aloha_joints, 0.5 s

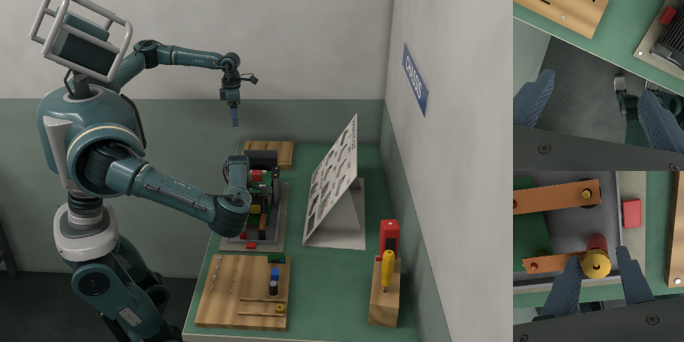R joints 65 35 -88 106 -113 84 92, 402 -116 52, 0 0 -100, -35 -94 0, 35. L joints 102 49 -105 84 -82 84 -160, 524 298 214, 0 0 -100, -24 -97 0, 84. Torso joints 450. Base. Camera 44 -1335 995, 28 81 -51, 94 -35 -4
[1.778, 0.853, -1.839, 1.475, -1.424, 1.472, -2.787, 0.77, 1.136, 0.618, -1.527, 1.848, -1.965, 1.468, 1.603, 0.32, 0.450, 0.000, 0.000, 0.000]

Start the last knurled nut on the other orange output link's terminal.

[1.778, 0.853, -1.839, 1.475, -1.424, 1.471, -2.786, 0.77, 1.219, 0.750, -1.537, 1.939, -1.883, 1.473, 1.258, 0.32, 0.450, 0.000, 0.000, 0.000]
